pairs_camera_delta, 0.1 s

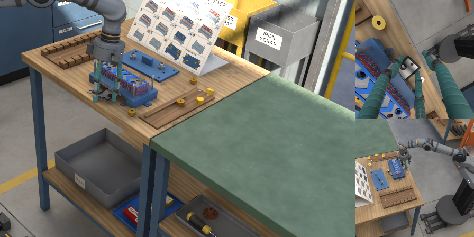R -261 -78 1707, -19 90 39, -43 28 -86, 65. Base. Camera 1812, 10 -82 -57

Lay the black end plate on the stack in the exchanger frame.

position x=-5 y=+3 z=-6 rotation rx=+1.1 ry=+0.2 rz=-0.1 grip=-13
